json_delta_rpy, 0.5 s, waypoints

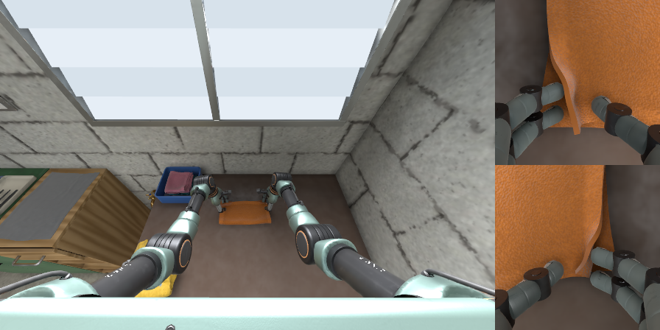R 542 -100 33, 0 20 -98, 100 0 0, 24, tips 0 -21 146, 12 20 147, -12 19 147. L 536 124 33, 3 -27 -96, -100 -1 -3, 24, tips 0 21 145, 12 -20 146, -12 -20 147. Base. Head 0 50. Camera 132 0 858, 64 0 -77, 0 -100 0

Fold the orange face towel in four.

{"right": {"position": {"x": 3.2, "y": 0.3, "z": -0.5}, "rotation": {"roll": 0.0, "pitch": -0.4, "yaw": 0.0}, "grip": 0.17, "thumb": {"thumb_x": 0.0, "thumb_y": 1.4, "thumb_z": -0.2}, "index": {"index_x": 0.0, "index_y": -0.5, "index_z": -0.1}, "middle": {"middle_x": 0.0, "middle_y": -0.1, "middle_z": 0.1}}, "left": {"position": {"x": 5.7, "y": 0.0, "z": -0.5}, "rotation": {"roll": 0.0, "pitch": -0.4, "yaw": 0.0}, "grip": 0.17, "thumb": {"thumb_x": 0.0, "thumb_y": -1.3, "thumb_z": -0.2}, "index": {"index_x": 0.0, "index_y": 0.2, "index_z": 0.0}, "middle": {"middle_x": 0.0, "middle_y": 1.2, "middle_z": 0.0}}, "head": {"pan": 0.0, "tilt": -0.1}}
